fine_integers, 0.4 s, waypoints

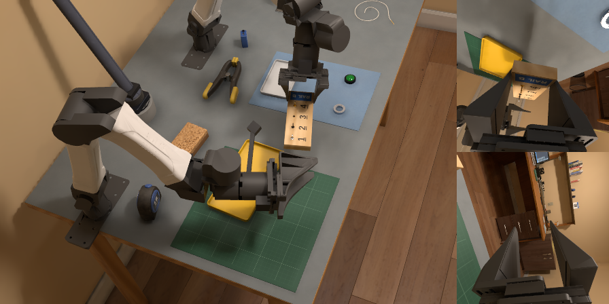R 538 -123 160, 91 40 -12, 14 -1 99, 52. L 438 95 110, 5 -49 -87, 95 29 -11, 59. Camera 755 -713 1071, -34 50 -80, 90 41 -13
53791,-12291,16035,11244,15915,14710,5225,43806,9453,11016,16068,22255,-5413,5946

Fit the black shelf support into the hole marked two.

57064,-20082,16580,12280,14602,13686,5225,39958,1778,8398,18499,20339,-5508,4946
